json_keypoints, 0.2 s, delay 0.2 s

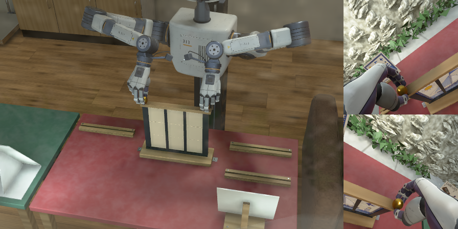R 519 -95 295, 0 1 -100, 100 -4 0, 19, tips 14 30 124, 24 65 125, 6 61 125, -9 41 58, -21 40 53. L 481 161 296, -1 0 -100, -99 -16 1, 20, tips 15 -29 125, 24 -62 125, 6 -65 125, -10 -41 57, -21 -40 52. Base. Camera 1814 577 1419, -71 -30 -64, -36 93 -4
{"right": {"points": [519.7, -96.1, 414.9, 499.9, -94.6, 295.0, 538.6, -96.1, 294.8], "thumb": [13.5, 29.6, 124.1], "index": [23.5, 65.3, 124.8], "middle": [6.4, 61.3, 124.7], "ring": [-9.5, 40.9, 57.6], "little": [-21.3, 40.5, 52.5]}, "left": {"points": [482.0, 160.3, 416.3, 461.6, 157.6, 296.4, 500.9, 163.8, 296.2], "thumb": [15.1, -28.6, 124.5], "index": [23.7, -62.1, 125.3], "middle": [6.2, -64.6, 125.3], "ring": [-9.6, -40.8, 57.4], "little": [-21.2, -40.1, 52.2]}, "base": [0.0, 0.0, 0.000]}

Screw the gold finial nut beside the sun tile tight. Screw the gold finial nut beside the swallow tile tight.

{"right": {"points": [522.8, -94.1, 414.9, 514.6, -84.9, 295.0, 530.1, -103.3, 294.9], "thumb": [17.7, 42.0, 121.2], "index": [23.4, 62.2, 123.9], "middle": [6.3, 57.9, 123.5], "ring": [-10.2, 43.5, 55.3], "little": [-21.4, 41.4, 50.7]}, "left": {"points": [483.1, 161.7, 415.9, 472.8, 169.7, 295.9, 492.0, 154.3, 295.8], "thumb": [15.1, -41.6, 121.5], "index": [23.0, -57.6, 123.8], "middle": [6.3, -60.0, 123.3], "ring": [-10.6, -41.8, 56.4], "little": [-21.0, -40.9, 51.4]}, "base": [0.0, -0.1, 0.000]}
